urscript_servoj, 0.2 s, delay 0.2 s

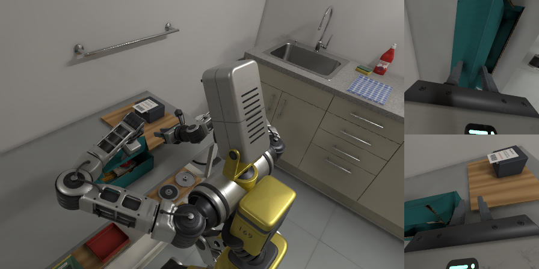R joints 98 38 -105 130 -154 81 100, 491 -94 907, 87 7 -48, 7 -100 -2, 28. L joints 102 34 -91 106 -102 86 -16, 493 110 914, 40 2 -92, -92 -3 -40, 40. Torso joints 284. Base. Camera -185 549 1676, 45 -64 -63, -75 -65 13
servoj([1.7123, 0.6621, -1.8332, 2.2631, -2.6820, 1.4212, 1.7478]) # right
rq_move(190) # right
servoj([1.7731, 0.6011, -1.5905, 1.8530, -1.7813, 1.5037, -0.2755]) # left
rq_move(162) # left
set_torso([0.284])
set_base([0.000, 0.000, 0.0000])

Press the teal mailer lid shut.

servoj([1.7087, 0.6568, -1.8342, 2.2595, -2.6863, 1.4247, 1.7514]) # right
servoj([1.7355, 0.6500, -1.6977, 2.0998, -2.1160, 1.4474, -0.0272]) # left
rq_move(164) # left
set_torso([0.285])
